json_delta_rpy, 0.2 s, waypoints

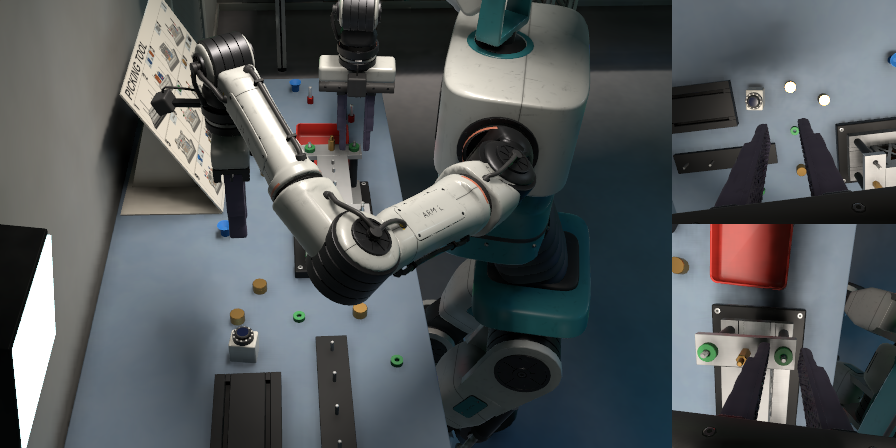R 301 -42 137, 0 0 -100, -98 -20 0, 32. L 399 320 229, 0 0 -100, 31 -95 0, 32. Base. Camera 77 1147 981, 16 -74 -65, -97 -22 2

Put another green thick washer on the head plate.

{"right": {"position": {"x": 0.9, "y": -2.7, "z": 24.1}, "rotation": {"roll": 0.1, "pitch": -0.1, "yaw": -0.7}}, "left": {"position": {"x": -0.2, "y": 0.2, "z": 0.4}, "rotation": {"roll": 0.0, "pitch": 0.0, "yaw": -0.5}}, "base": {"forward": -0.3, "left": 0.0, "turn_left": 0.0}}
